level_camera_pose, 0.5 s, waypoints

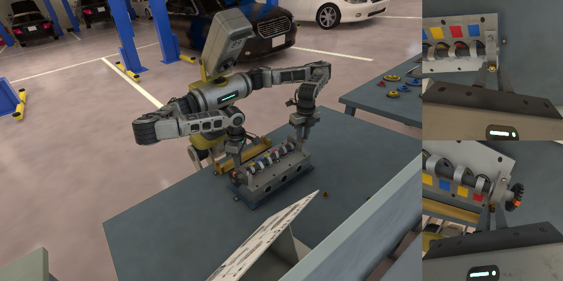R 24 601 681, 0 100 0, -39 0 -92, 12. L 309 600 799, 0 100 0, 96 0 29, 22. Base. Camera 758, -8 57 82, 99 14 0
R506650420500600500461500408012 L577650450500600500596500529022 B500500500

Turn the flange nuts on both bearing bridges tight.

R506650420500600500400500490000 L577650450500600500520500598022
